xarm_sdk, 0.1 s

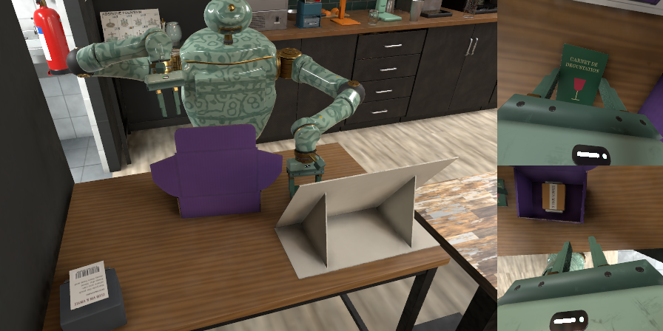R 446 -215 261, 33 9 -94, 27 -96 1, 33. L 615 190 15, 20 0 -98, 2 -100 0, 74. Base. Camera 1506 -111 739, -83 11 -55, 14 99 -1
right.set_servo_cartesian([446.1, -214.8, 260.9, 179.6, -20.1, 16.0])
right.set_gripper_position(252)
left.set_servo_cartesian([614.5, 190.3, 15.5, -180.0, -11.7, 1.1])
left.set_gripper_position(573)
base.move(0.0, 0.0, 0.0)

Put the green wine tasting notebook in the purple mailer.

right.set_servo_cartesian([446.1, -214.7, 260.9, 179.5, -20.2, 16.0])
left.set_servo_cartesian([614.2, 190.8, 28.8, -180.0, -11.8, 1.1])
left.set_gripper_position(476)
base.move(-0.2, -0.2, 0.0)
